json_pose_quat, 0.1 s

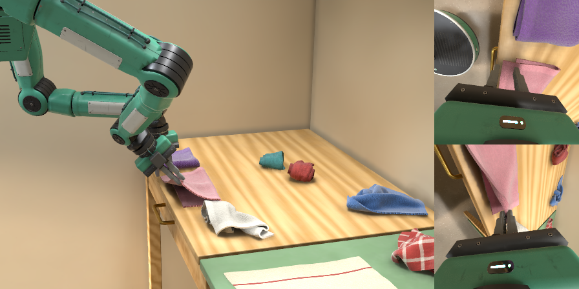R 499 -26 223, 67 -1 -74, 74 1 67, 5. L 494 191 170, 11 -1 -99, 99 1 11, 31. Base. Camera 168 -1676 846, 25 92 -30, 97 -26 0
{"right": {"position": [0.499, -0.026, 0.223], "rotation": [0.258, 0.658, 0.662, 0.247], "gripper": 0.005}, "left": {"position": [0.494, 0.191, 0.170], "rotation": [0.042, 0.702, 0.710, 0.037], "gripper": 0.031}, "base": [0.000, 0.000, 0.000]}

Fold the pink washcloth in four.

{"right": {"rotation": [0.259, 0.658, 0.662, 0.248], "gripper": 0.004}, "left": {"position": [0.495, 0.192, 0.166], "rotation": [0.046, 0.702, 0.709, 0.041]}}
